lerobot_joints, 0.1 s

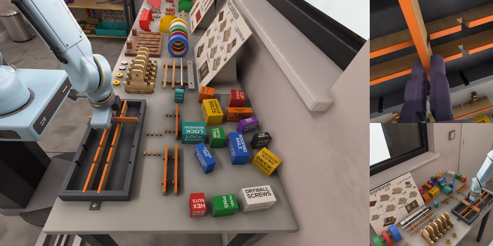R joints 23 33 9 130 14 25 -42, 428 -68 63, 0 22 -98, 0 98 22, 5. Torso joints 517. Base. Camera 630 -509 510, 5 69 -73, 100 -2 6
{"j1.pos": 23.4, "j2.pos": 33.1, "j3.pos": 8.5, "j4.pos": 130.1, "j5.pos": 13.7, "j6.pos": 25.2, "j7.pos": -41.5, "grip.pos": 7, "t1.pos": 517.3, "forward.pos": 0.0, "left.pos": 0.0, "turn_left.pos": 0.0}

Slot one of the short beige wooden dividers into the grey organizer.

{"j1.pos": 16.9, "j2.pos": 32.5, "j3.pos": 3.4, "j4.pos": 130.7, "j5.pos": 11.9, "j6.pos": 22.6, "j7.pos": -36.6, "grip.pos": 0, "t1.pos": 517.1, "forward.pos": 0.0, "left.pos": 0.0, "turn_left.pos": 0.0}
